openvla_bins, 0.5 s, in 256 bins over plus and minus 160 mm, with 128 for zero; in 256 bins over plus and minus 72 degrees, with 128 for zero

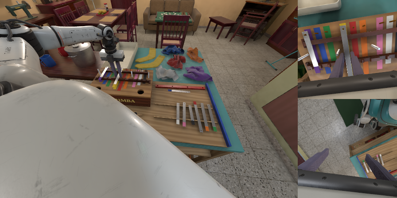R 393 144 -4, 0 62 78, -74 -52 41, 128. L -211 -166 686, 0 62 78, 100 8 -6, 22. Base. Head 42 52. Camera 582, 0 -62 -78

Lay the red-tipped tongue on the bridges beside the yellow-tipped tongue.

128 128 128 128 128 128 255 171 131 98 128 148 153 54 128 128 128 128 128
